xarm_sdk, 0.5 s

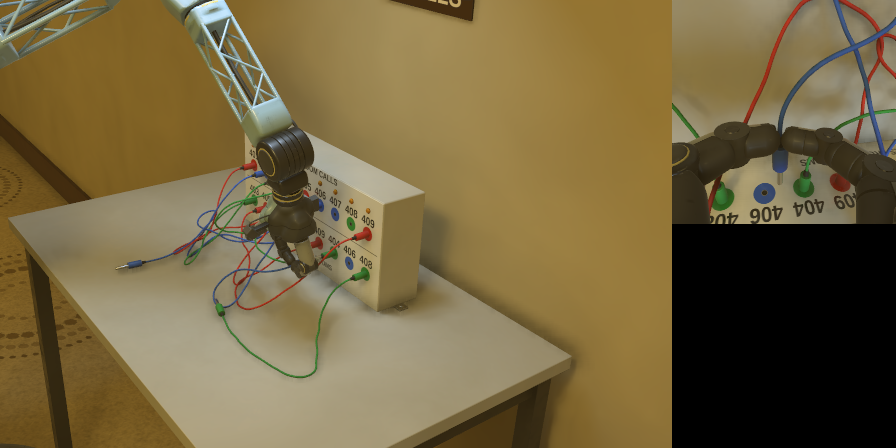R 711 -251 96, 15 20 -97, -16 97 18, 0, tips 0 -16 158, 30 123 159, 0 8 160, -30 118 162. Base. Camera 137 -1589 888, 40 81 -43, 90 -43 3
arm.set_servo_cartesian([711.0, -250.6, 96.3, 169.7, 10.3, -172.7])
arm.set_gripper_position(3)
arm.move_thumb(0.0, -15.6, 158.1)
arm.move_index(30.3, 123.0, 158.6)
arm.move_middle(0.0, 8.2, 160.0)
arm.move_ring(-30.3, 118.4, 161.8)
base.move(0.0, 0.0, 0.0)

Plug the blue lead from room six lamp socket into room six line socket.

arm.set_servo_cartesian([715.4, -265.9, 69.1, 169.9, 10.7, -172.6])
arm.set_gripper_position(0)
arm.move_thumb(0.0, -10.8, 155.5)
arm.move_index(30.3, 123.0, 158.7)
arm.move_middle(0.0, 1.2, 156.1)
arm.move_ring(-30.3, 118.7, 161.6)
